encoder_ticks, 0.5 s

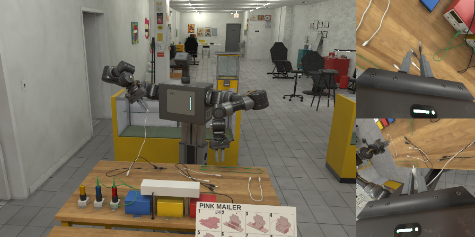R joints 117 26 -87 93 -71 47 156, 481 -61 473, -22 51 -83, 27 -79 -56, 10. L joints 113 56 -121 129 -77 -5 -155, 423 392 204, 10 10 -99, 71 -70 0, 23. Torso joints 842. Base. Camera 1944 862 943, -86 -42 -30, -44 90 0
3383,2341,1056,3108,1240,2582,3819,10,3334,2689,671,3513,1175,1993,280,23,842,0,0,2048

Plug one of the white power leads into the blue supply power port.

3530,2292,966,3012,1245,2695,3764,0,3334,2690,671,3513,1175,1993,280,23,842,0,0,2048
